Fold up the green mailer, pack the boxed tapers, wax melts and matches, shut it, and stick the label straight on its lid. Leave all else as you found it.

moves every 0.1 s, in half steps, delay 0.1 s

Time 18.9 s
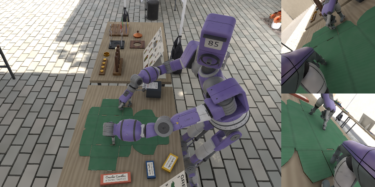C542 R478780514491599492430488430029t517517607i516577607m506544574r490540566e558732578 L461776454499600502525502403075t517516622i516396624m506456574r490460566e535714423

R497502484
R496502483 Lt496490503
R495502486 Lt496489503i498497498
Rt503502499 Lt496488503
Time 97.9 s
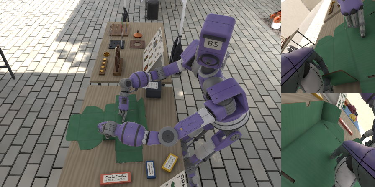C542 R476777496477597494510496401072t511486621i515603625m506544574r490540566e543734561 L453766446485599499546506411000t517463605i520447605m507455563r490457556e539714406

hold
Lr500499499
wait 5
L500508500e502496493
R505540503 L521492503500498506500
R503540503 L543476507498498513500t504484491i502514492
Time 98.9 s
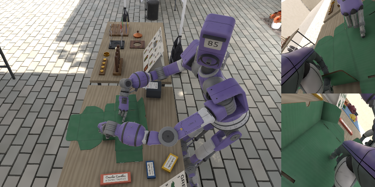C542 R476777496478597494510496401072t511486621i515603625m506544574r490540566e543734561 L453766446485599499546506411000t516462605i520447606m507455563r490457556e541714402

L562476510499498517500
L569488512499496517500t505484490i502515491
Rt503506502 L570502510500496516500t505483489i503516490
Rt502506502 L569514512500496516500
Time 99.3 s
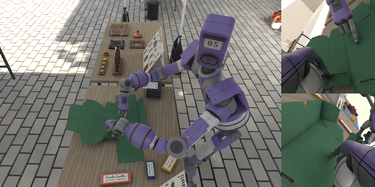C542 R476777496478597493511496401072t512486621i518603625m506544574r490540566e542734560 L466761448472596497547511412000t515462606i520447607m507455563r490457556e553719388

Rt507505502i502488503 L555524511502492511500
Ri501488503 L537530515505486509500t508482489
L529532515507482508500
Ri501488502 L525534513507482505500
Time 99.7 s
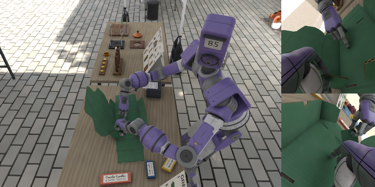C542 R476777496478597494510496401072t511487621i517603625m506544574r490540566e542734560 L476764451462593497552518416000t513462606i520448606m507455563r490457556e562725384

Ri501489502 L512526505504490502500
hold
Ri501488503 L497512497500498500500
hold
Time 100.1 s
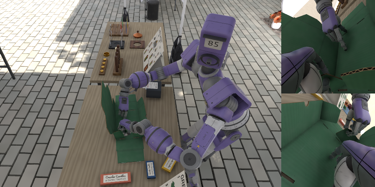C542 R476777496478597494511496401072t511487621i516603624m506544574r490540566e542734560 L479766452460592497556522420000t513462606i520448606m507455563r490457556e565728384

hold
Ri501488503
Lt510482488i503514490
hold
Ri501488503
R501540504
hold
Ri501489502
hold
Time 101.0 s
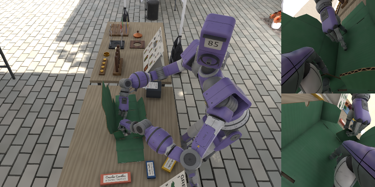C542 R476777496478597494511496401072t511487621i516603625m506544574r490540566e542734560 L479766452460592497556522420000t513462606i519448606m507455563r490457556e565728384

L494510500503494497500
Ri500488503 L494512508504486499500
L495514512507480499500
L493514514508478501500
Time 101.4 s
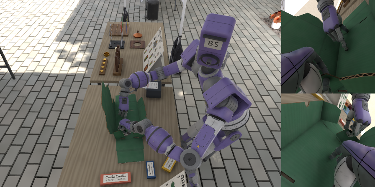C542 R476777496478597494512496401072t511486621i515603624m506544574r490540566e542734560 L478767453460592496561523424000t513462606i519448606m507455563r490457556e566732387

L488512516511476501500
L482514519513470499500t511481488i503514491
L479514518514466501500
L476514515514468501500
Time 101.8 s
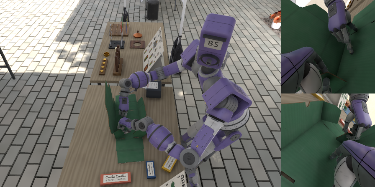C542 R476777496478597494512496401072t511486621i515603625m506544574r490540566e542734560 L476768457460592496574529439000t515462606i519447607m507455563r490457556e567739396

L475512511514468501500
Rt508505502 L477512507514468501500
L483514504511476501500t508482489i504515489
hold
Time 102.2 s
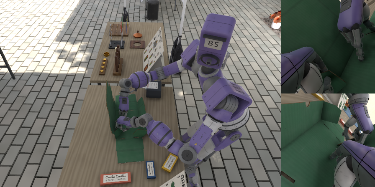C542 R476777496478597494512496401072t511486621i515603625m506544574r490540566e542734560 L472768460460592495585535460000t517462606i519447608m506454562r490457556e568745406

hold
Ri501489503
Ri502489503
hold
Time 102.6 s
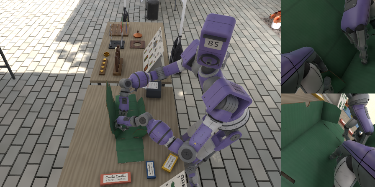C542 R476777496478597494512496401072t511486621i515602625m506544574r490540566e542734560 L472768460460591495586535462000t517462606i519447608m506454562r490457556e568746406

Ri502489502
Ri502490502
hold
Lt508483490
Ri501488503
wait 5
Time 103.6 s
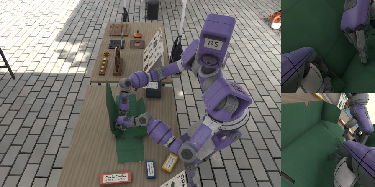C542 R476777496478597494511496401072t511486621i515603625m506544574r490540566e542734560 L472768460460591495586535462000t517462606i519447608m506454562r490457556e568746406

Lt508483491i504516488
hold
hold
hold
hold
Ri502489503
hold
hold
hold
Li504516487
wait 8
Lt508484492i504516486
Ri501490502
hold
hold
Ri501489503
Ri501488503
hold
hold
hold
hold
hold
hold
Ri502489503
hold
hold
hold
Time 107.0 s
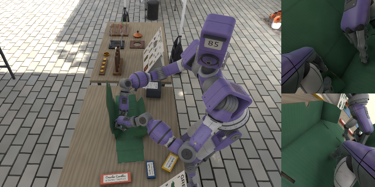C542 R476777496478597494511496401072t511486621i515603625m506544574r490540566e542734560 L472768460460591495586535462000t517462606i519447608m506454562r490457556e568746406

Ri502489502e510520484
Re518534466
Re523542453
Re525540449
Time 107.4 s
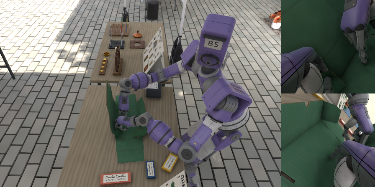C542 R476777496478597494511496401072t511486621i516603624m506544574r490540566e544739555 L472768460460591495586536463000t517462606i519447607m506454562r490457556e568746406

Re522538446
Ri501488503e522536443
Re521530445
Lt507484493i504517485
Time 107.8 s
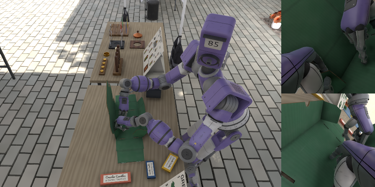C542 R476777496478597494511496401072t511486621i515603624m506544574r490540566e547745544 L472768460460591495586535463000t517462606i519447607m506454562r490457556e568746406

hold
hold
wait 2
Ri502488503 L494516500
R501538504 L494518500
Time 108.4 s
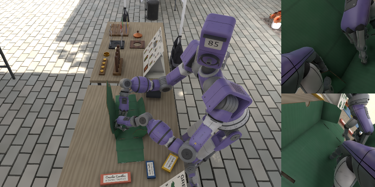C542 R476777496478597494512497401072t511486621i515603624m506544574r490540566e548745543 L472768460460591495586536463000t517462606i519447607m506454562r490457556e569746406

R501524504 L496520498
R501510504 L495520497
R500494506
R498480510506504498500
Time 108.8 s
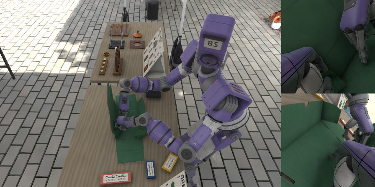C542 R476776496479598496511498401066t516490622i516597626m506544574r490540566e547745543 L471768460460591495586536463000t517462606i519447608m506454562r490457556e569746406

R488464535506514495500t501501501e491492508
R479454564506526489500t497498500i499509498
R477458584507532486500t498497500i498513497
R482466592507534486500t501497500i499511497
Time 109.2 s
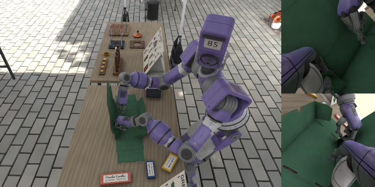C542 R473766511487599504491503400069t516489623i515603625m506544574r490540566e545742548 L471768460460591495586536463000t517462606i519447608m506454562r490457556e568746406

R487470594505534488500t499498500i499505498
R486474597505532488500
R485478595507532486500i500503499
R482478595507532486500
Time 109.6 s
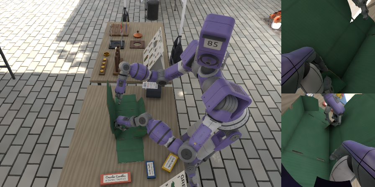C542 R471760532498600510468509406071t515488623i515603625m506544574r490540566e544738557 L471768460460591495586536463000t517462606i519447608m506454562r490457556e568746406

R475476596508532488500
R467480584506528489500
R458514531503516492500
R453544480 Lt507485494
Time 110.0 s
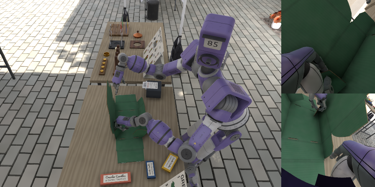C542 R465760545507599512453514413071t515488623i515604624m506544574r490540566e539731561 L471768460460591495586536463000t517462606i519447608m506454562r490457556e568746406

R485544447501502502500e500520463
R524524436500500506500e530544474
R560510445499500511500
R578506453499498514500i501503499 L500522497t503482490i503515489
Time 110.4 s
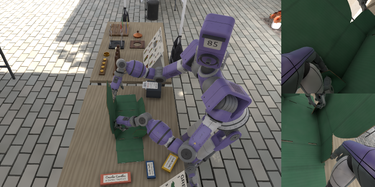C542 R471764533501599512452511413071t515488623i515604624m506544574r490540566e544738556 L471768460459591495585536463000t517462606i519447608m506454562r490457556e569746406

R573506444497498518500i501503499
R554508429497500521500i501503499
R526510417497500524500
R495512412497498524500i501503499
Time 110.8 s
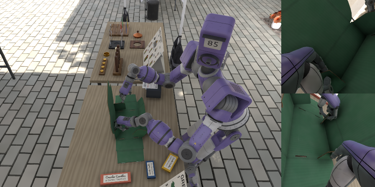C542 R480765520487599511451503413072t515487623i515604624m506544574r490540566e559749553 L471768460459591496585536463000t517462606i519447608m506454561r490457556e569746406

R463514421497498518500e495514449
R442514437498498513500i501504499
R456510462498500507500
R488504492t500503501i499498501
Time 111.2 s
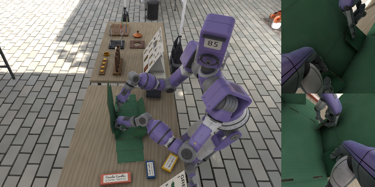C542 R472767507477597509452497413072t515488623i516605624m506544574r490540566e556750545 L471768460459591496585536463000t516462606i519447608m506454561r490457556e569746406

R526496527500500497500t500508501i499492501
R551488556501500489500t500511501i499489501
R552480572502500485500t500512500i499489500
R540476579501500483500t500510497i500493498
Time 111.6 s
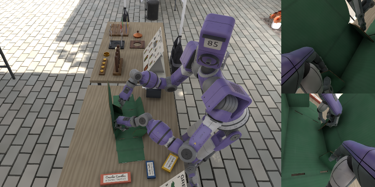C542 R481763518483598510451501413051t515501624i515591626m506544574r490540566e560750552 L471768460459591496585536463000t516462606i519447608m507454561r490457556e569746407

R530472586503500482500t500511491i500491490e501482547
R525470584501502483500t501512483i501488482e497482542
R535480546494512490500t501509486i501490485e523502520 L499518496
R551498503485522498500t500504492i500498493
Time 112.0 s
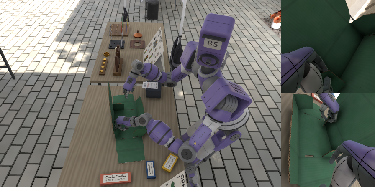C542 R488758531492599509448503415031t516514609i516578609m506544574r490540566e563748560 L471768460459591496585536463000t516462606i519447608m507454561r490457556e569746406

R558508478480528501500t499501499i499500500
R556508475480530501500t500505499i501496499m500500498r500500498
R556508475480530501500t500501500i500499500m500500501r500500501
R553516478483526502500t500504499i500497499m500500499r500500499
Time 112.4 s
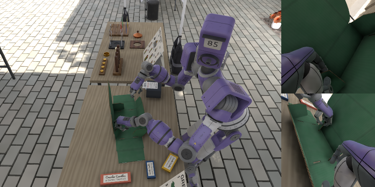C542 R501760526490599495431490428027t516518607i516575608m506544573r490540565e580755554 L471768460459591496585536463000t516462606i519447608m507454561r490457556e569746406

R529550485490516501500t500499499i500501499m500500501r500500501e575518461
R499582493494504500500i500501499e549510471
R466566495496492501500e498504491
R445528492495482504500e453498507
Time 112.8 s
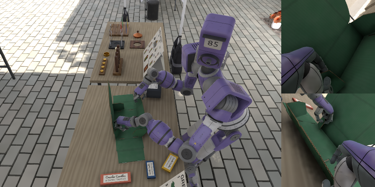C542 R500772523489599489429484431028t516517606i516577607m506544574r490540566e589757548 L471768460459591496585536463000t516462606i519447608m507454561r490457556e569746407

R438494477498472504500e423490512
R440476459500466503500
R456472440500464500500
R475478429500464500500
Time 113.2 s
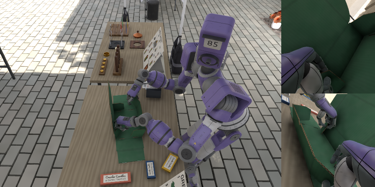C542 R490769515491599486446483418028t516517607i516577607m506544574r490540566e572754550 L471768460459591496585536463000t516462606i519447608m507454561r490457556e569746407

R494486420500462500500
R513496420499464498500
R531506426499464498500e486502472
R547518432500462500500t501502499
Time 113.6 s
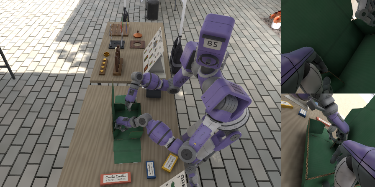C542 R493767499495599484471484406031t513515608i516577607m506545575r490540566e563753546 L471769460459591495585536462000t515461606i519447608m507454561r490457556e569746406

R562530443497462500500t503503498
R565538462497466500500t504504498
R544530483499480498500m500498499
R517514498t507502499
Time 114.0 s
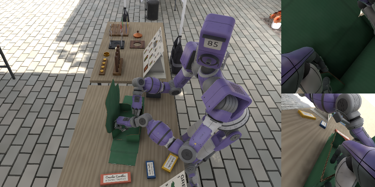C542 R504771490497599484495483401029t511517606i516577607m506546574r490540566e566754545 L471768460459591496585537462000t514461606i519446609m506453563r490457556e569746406

R483484514499510496500t509502499m500497499
R460452533499520496500t510502499
R453430549497524500500m500497500
R458432558499524498500t500499500m500499501e471484515
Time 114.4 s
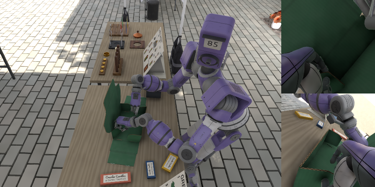C542 R497762497497599484485483403025t520519606i516577607m506543573r490540566e561752547 L471768460459591496585537462000t514461606i519446609m506453563r490457556e569746406

R455446537499524498500t497498501m500501501
R455458513500528500500t496498501
R503480500500530500500
R559498501500534500500
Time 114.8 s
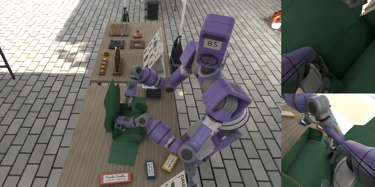C542 R494753501493599484463483409028t516517607i516577607m506544574r490540566e559751547 L471768460459591496585537462000t514461606i519446609m506454563r490457556e569746406

R592512502500536500500e610540495
R592520502500536500500e620534488
R567544500500532500500e617522491
R536566498502526499500e598506512
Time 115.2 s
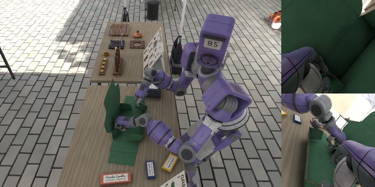C542 R510758502489598486443482420028t516517607i516577607m506544574r490540566e583758545 L471768460459591496585537462000t514461606i519446609m506454563r490457556e569746406

R500564497502518499500e553500512
R472546495500512500500
R444514491
R430490490
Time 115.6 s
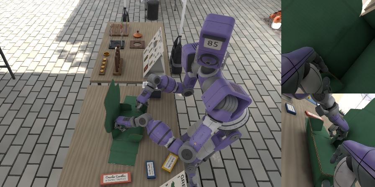C542 R505767501488599487435483426029t516516607i516577607m506544574r490540566e587758546 L471768460459591496585537462000t514461606i519446609m506454563r490457556e569746406

R448488492500500500500
hold
R506502500t500501499
R515506502
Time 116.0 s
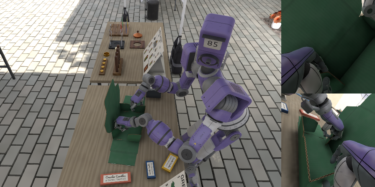C542 R500765500488598487435482426028t515517607i516577607m506544573r490540566e580757545 L471768460459591496585537462000t514461606i519447609m506454563r490457556e569746406

R521510503
R524514503
hold
Rt503500500m500499502
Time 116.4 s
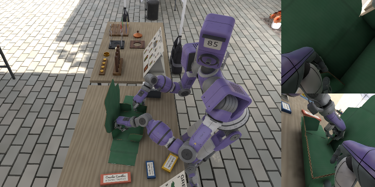C542 R503766501488598487435482426028t514518606i516577607m506544573r490540565e584757546 L471768460459591496585537462000t514461606i519446609m506454563r490457556e569746406

hold
Rt504499500m500498502
R504504499
R505484503r500500501
R505460506e483500499
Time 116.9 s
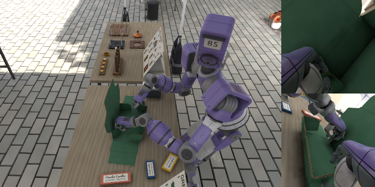C542 R504763501488599488435483426028t517517607i516577607m506543576r490540566e584757547 L471768460459591496585537462000t514461606i519446609m506454563r490457556e569746406

R504442507m500500499e472498498
R499444514m500501499
R478472545502500499500t499500500
R458502577503498497500t498500500
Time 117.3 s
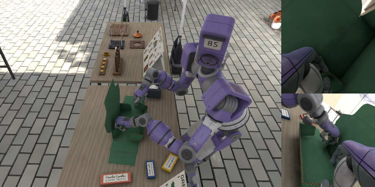C542 R502755508489599488435484426028t517517607i516577607m506543575r490540566e577756549 L471768460459591496585537462000t514461606i519447609m506454563r490457556e569746406

R444520591
R440528592503498497500e473480536
R440534589505496496500e469480532
R440536584505496496500e465478530
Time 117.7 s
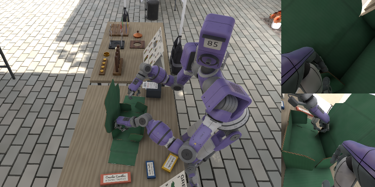C542 R490761528492599490437487423028t516517607i516577607m506543575r490540566e572752558 L471768460459591496585537462000t514461606i519446609m506454563r490457556e569746406

R438540584505498496500e464476529
R438542584505498496500e460474524
R436544585506498498500
R441544575504498499500
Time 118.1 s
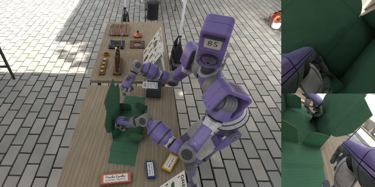C542 R477770546494600493438491422028t516517607i516577607m506543575r490540566e563746563 L471768460459591496585537462000t514461606i519447609m506454563r490457556e569746406

R463542546
R486538515
R497524500
R500510497
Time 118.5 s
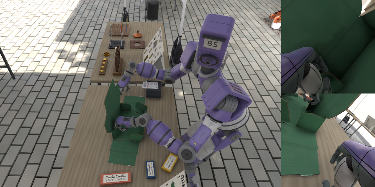C542 R474776550494600493438491422028t516517607i516577607m506543575r490540566e560744564 L471768460459591496585537462000t514461606i519446609m506454563r490457556e569746406

hold
hold
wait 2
R497504500
hold
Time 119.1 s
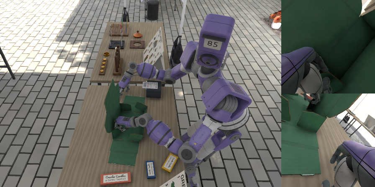C542 R474776550494600493438491422028t516517607i516577607m506543575r490540566e560744564 L471768460459591496585537462000t514461606i519447609m506454563r490457556e569746406

hold
hold
R521498479502514499500
R545496458502528499500
